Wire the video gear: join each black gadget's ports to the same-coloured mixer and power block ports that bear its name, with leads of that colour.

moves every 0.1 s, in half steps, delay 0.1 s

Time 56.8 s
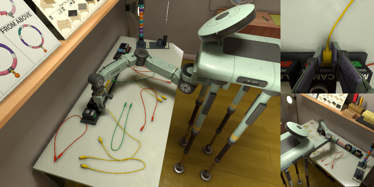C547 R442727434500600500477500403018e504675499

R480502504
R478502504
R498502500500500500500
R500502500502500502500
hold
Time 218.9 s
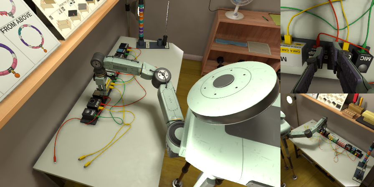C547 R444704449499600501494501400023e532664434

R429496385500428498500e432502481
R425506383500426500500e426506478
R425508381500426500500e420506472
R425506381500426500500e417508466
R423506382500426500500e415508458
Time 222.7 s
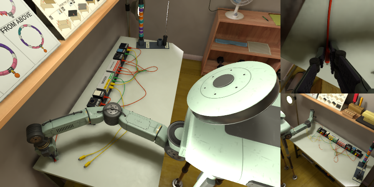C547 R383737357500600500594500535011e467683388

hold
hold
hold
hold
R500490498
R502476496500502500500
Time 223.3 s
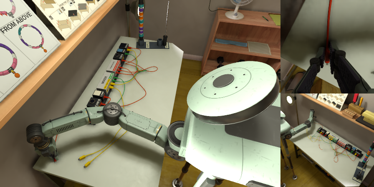C547 R383737357500600500594500535010e467683388

R503456492500514500500
R507440485500530500500
R510432477500552500500
R513430465500568498500e500460480
R517440455500568498500e502462480
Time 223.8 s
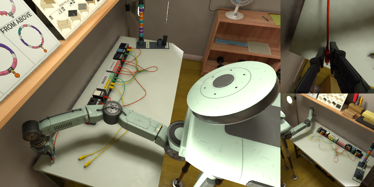C547 R384725353499600500599501514010e468677386

R520450450500558500500
R519464454500534500500
R515474465
R509490481500502498500
hold
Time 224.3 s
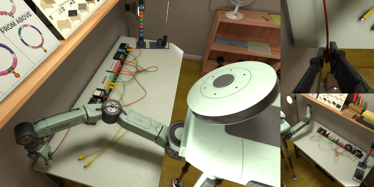C547 R389713342500600500597501474010e468670382

hold
hold
R500500494
R499498490
R499498488
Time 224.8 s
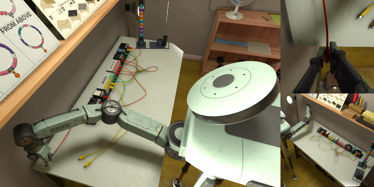C547 R389713341500600500596500474010e467670382

R499498488
R499498488
R499498488
R499498488
R501498488
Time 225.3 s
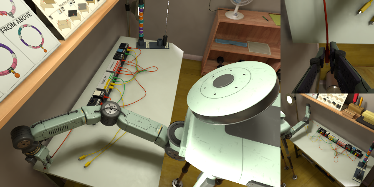C547 R389712338500600500596500474010e467670379

R501498488
R499498488
R499498488
R499498488
R499498488
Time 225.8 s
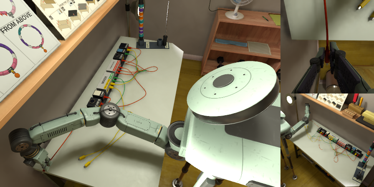C547 R389712335500600500596500474010e466670377

R499498488
R499498488
R501498488
R501498488
R499500488e501490492
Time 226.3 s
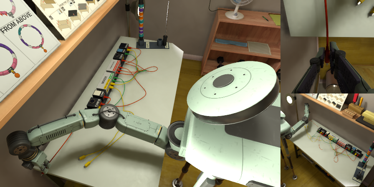C547 R389711331500600500596500474010e465670375

R499500488e499492490
R499498488
R499498490
hold
hold
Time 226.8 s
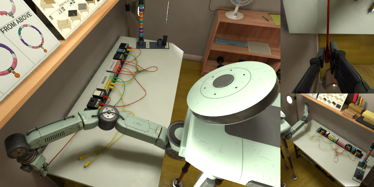C547 R389711329500600500597500474010e465669373

R502498502
R518494505
R539486507500502500500
R571474511500516500500
R600464516498532500500e545470587
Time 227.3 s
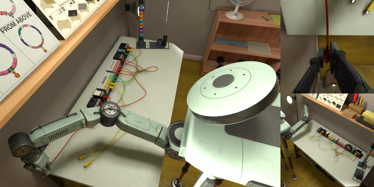C547 R394709330499600500596501472010e466668377

R622462525498548498500e559462596
R633466532498560496500e571460595
R637472540500566496500e579462592
R636478546500566496500e587464586
R632484550500566496500e596466581
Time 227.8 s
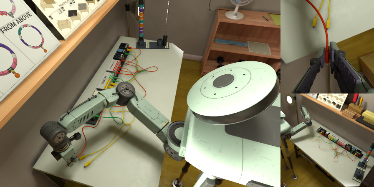C547 R426701337498600500573502431010e483659401

R633490554498566496500e596488579
R629494556498560496500e590510575
R618498553500548496500
R589500541500528496500
R562500529
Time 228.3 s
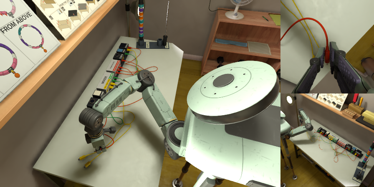C547 R460699351499600500530500405010e512657424

R529500516
hold
hold
hold
hold
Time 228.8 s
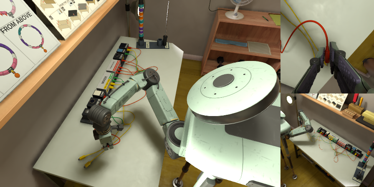C547 R464699353500600500529500404010e514658426

hold
B500498500
B500494500
B500488500
R502498502500502500500 B500483500
B501479500
R500500500500500500500 B501476500
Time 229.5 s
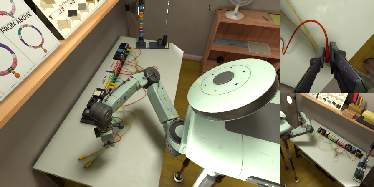C547 R465699357500600500529500404010e516658430

B501471500
B501467500
B502464501
B502461501
B501460500
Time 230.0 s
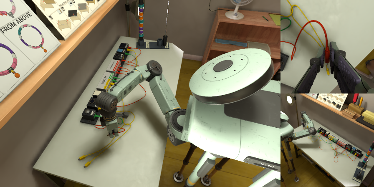C547 R469699372500600500529500404010e520658444

B501457500
B501456500
B502455501
B502454501
B502455501
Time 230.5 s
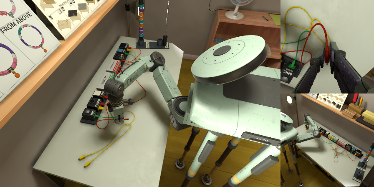C547 R475699393500600500529500404010e526658466

B502456500
B502456500
B501457500
B501460500
B501463500
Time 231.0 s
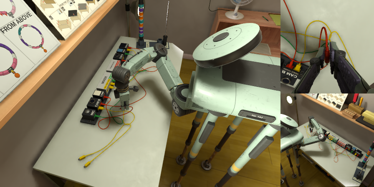C547 R481699416500600500529500404010e532658488

B501466501
B501469501
B501474500
B501478500
B501482500
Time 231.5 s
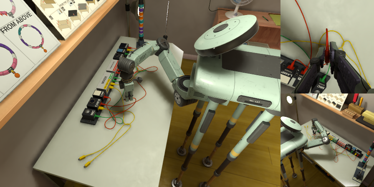C547 R486699432500600500529500404010e537658504

B501486500
B500491500
hold
hold
hold
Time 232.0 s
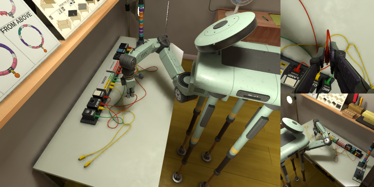C547 R488699438500600500529500404010e538658510

hold
hold
R497502518
R493506543
R488514577500504500500
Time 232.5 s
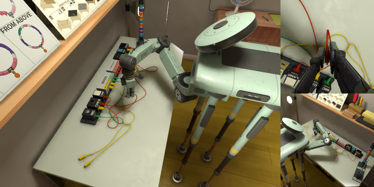C547 R488699439500600500529500404010e539658511

R484518606500510500500e557536536
R482522628500516500500e569534535
R482522636502520500500e580506524
R479524640502524500500e575496516
R478522638502524500500e557504512
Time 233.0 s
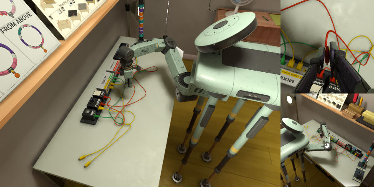C547 R484704466500600499519499402010e554666519

R478522638502524502500e541520513
R479524644502526502500e531526512
R481522640502526500500e519516507
R479524642502526500500e508516505
R476524638502524500500e498516504
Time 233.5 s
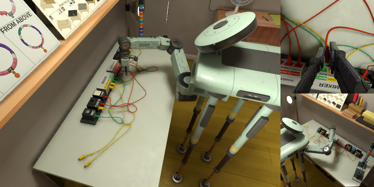C547 R479710502500600499497499400010e564670522

R478528636502522502500e488516503
R476536630502520502500e478520502
R477546618502516502500e472524502
R481552596504508500500e472528502
R488554573e480526502
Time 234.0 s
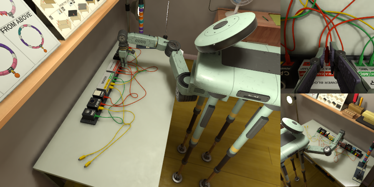C547 R473719537500600498478498402010e560675522

R494542549
R496528530502500502500
hold
R500504504
hold
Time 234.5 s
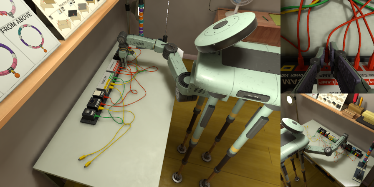C547 R472728549500600499477499403010e557680523

hold
R498500498
hold
R498500498
R498500496
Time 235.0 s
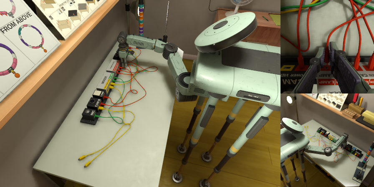C547 R472728549500600500477500403010e557680523

hold
hold
hold
R498498502
R496496506500500502500
R494494506
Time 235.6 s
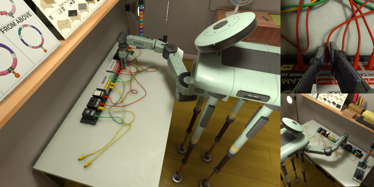C547 R471728548500600500477500403010e557680523

R492498505
R490500503502502500500
R490500503
R488500503
R488500503
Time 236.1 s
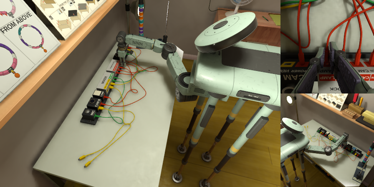C547 R470727550500600500477500403010e555680522

R486498503
R484500503
R482500505
R482500505
R480500506
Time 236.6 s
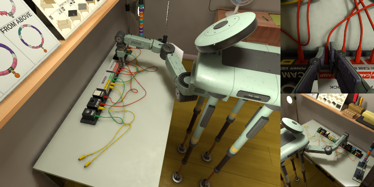C547 R468727550501600500477500403010e552680522

R476500506
R498502500500500500500
R498502500502500504500
hold
hold
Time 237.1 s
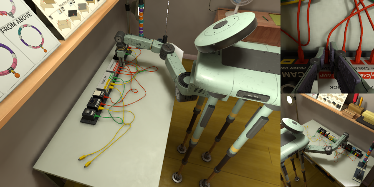C547 R468727550501600500477501403010e552680522

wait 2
R496500500500500502500
R500500498500500504500
R502498498
hold
R502498498
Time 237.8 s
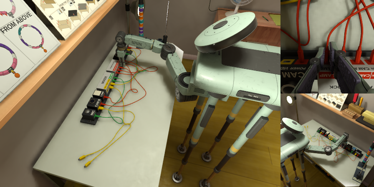C547 R468727550499600501477500403010e554681522

hold
hold
R500500500500500500500
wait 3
R500500500500500500510
R500500500500500500506
hold
hold
R504492500
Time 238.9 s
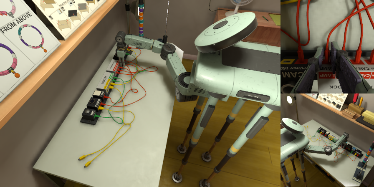C547 R468727550499600501477500403016e554681522

R508474497
R511452485
R509434457
R502432426500498498520e512460493
R492452392502492498500e506466494
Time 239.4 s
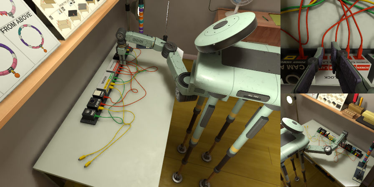C547 R470715542499600501477501403017e556675522

R484478369506486498500e498478494
R479496359508482497500e483486493
R477500357508480499500e471486490
R477502359510478499500e461486487
R477502361510478499500e450484482
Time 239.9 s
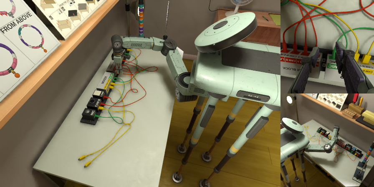C547 R465712510500600508491508401036e554671520

R475504359510478499500e440482477
R475504359508478499500e432482471
R477502361508478499500e427478463
R477502357510478501500
R477502359510478503500
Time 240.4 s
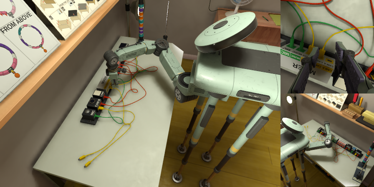C547 R459713474498598518511518402036e538665513

R477502361510478503500e415482440
R477502361510478501500e414478428
R475502361510478503500e416478418
R475504363508478503500e419486412
R477502361508478503500e420490404
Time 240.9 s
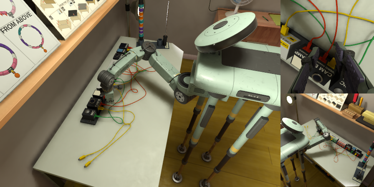C547 R453714437491596527529528408036e515660496

R477502361508476505500e426494395
R475502359508476505500e433494387
R477502363508478505500e443498384
R477502359509478507500e448500376
R475502361509478507500e458504373
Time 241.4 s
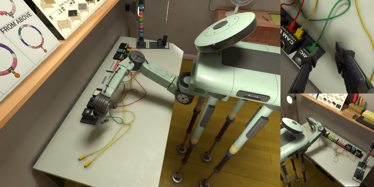C547 R447714401482593532545537419036e496658467

R475506361509478507500e468510370
R475512361509476507500e478516369
R475520363509478507500e486524369
R476526367507480508500e494530372
R479534377505484508500e503532381
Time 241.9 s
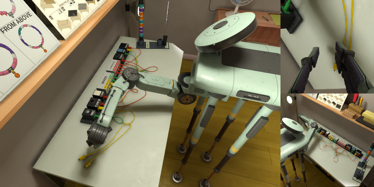C547 R441717365470589535557546432036e489661432

R480538391502488506500e510534393
R483534413500492504500
R487526441
R489518467
R493508486
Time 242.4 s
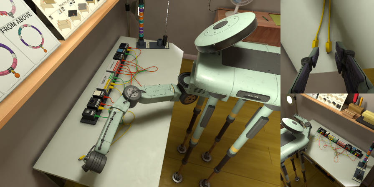C547 R437725342465587535561549438036e491670406

hold
hold
hold
hold
R500500502
hold
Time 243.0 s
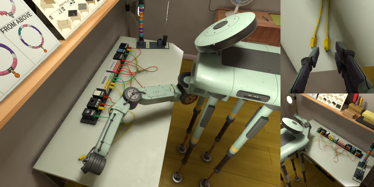C547 R437725341465587534561549438036e491671404

R500500502
hold
hold
R501518510500498498484
R501536518
R499544518
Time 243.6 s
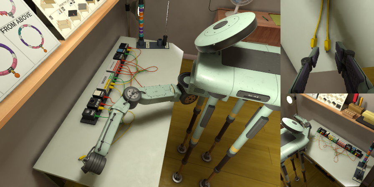C547 R437726342465587534561549438035e491671405

R501538512
R502526506
R498512504
R492504507
R487504511
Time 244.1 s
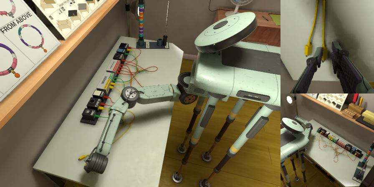C547 R437734345465587534562549438020e489675409

R483504515500500498500e499496510
R483506515498498496500
R487508511493498492500
R491508509489500487500
R492510507480500477500
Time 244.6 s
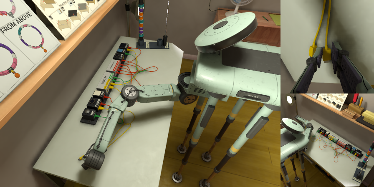C547 R434734348466588532563547438021e488674412

R492508507472500472500
R492506507467500468500
R494506504467500468500
R496506504472500472500e490520527
R496506504478500478500
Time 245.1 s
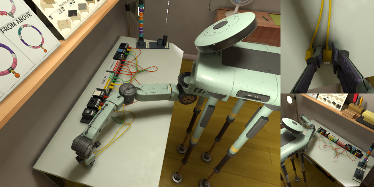C547 R432736349489599510571515431020e485680421

hold
R500504500496500496480
R502502498500500500500
hold
R500502500
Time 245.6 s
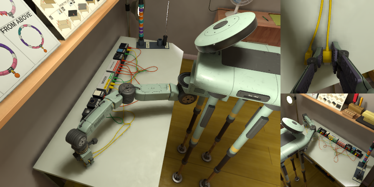C547 R432737350499600500571500430019e484682423

hold
hold
hold
hold
R503490514
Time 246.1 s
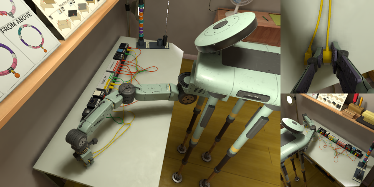C547 R432737350499600500571500430018e484682423

R504474530
R508448552500504500500
R513428571500510498500e503460570
R519422591500522498500e509452588
R520424607500532500500e516454603
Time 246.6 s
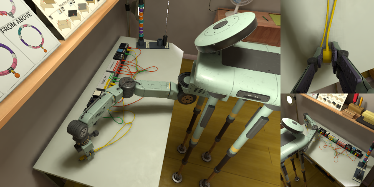C547 R433728359499600500569501428018e484677434

R525442618500536498500e523464613
R528460626500536498500e531474620
R530480628500536498500e537484618
R530492630502538498500e545490615
R530498632502538498500e553492610
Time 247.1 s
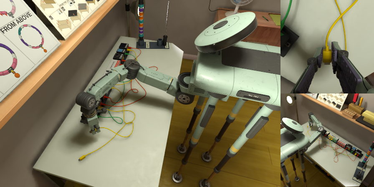C547 R440715390499600500544500410018e491669463

R530500630500538498500e558496604
R532502634500538498500e568500605
R532500634500538498500e572502597
R532500632500538498500e577500588
R530500634500538498500e583500582
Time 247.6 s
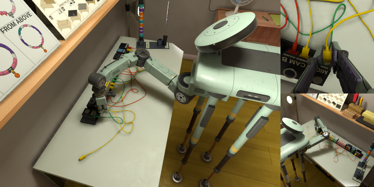C547 R448714423499600500512500401018e507668491

R528502634500538498500e584502574
R526508632502536498500e581506564
R515522623502528500500e570516553
R504536610502518500500e555522540
R497548592500510500500e538528529
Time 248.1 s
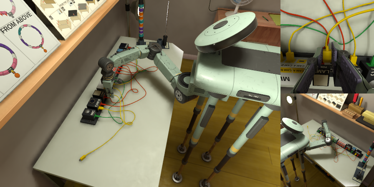C547 R455716457499600500481500402018e528669509

R495550571
R498540548
R498526528
R499512512
R500504504
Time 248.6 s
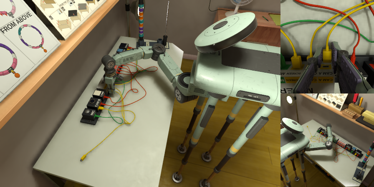C547 R455727474500600500477499403018e535676515

hold
hold
hold
R496500500
R492500501502500502500
R488502501
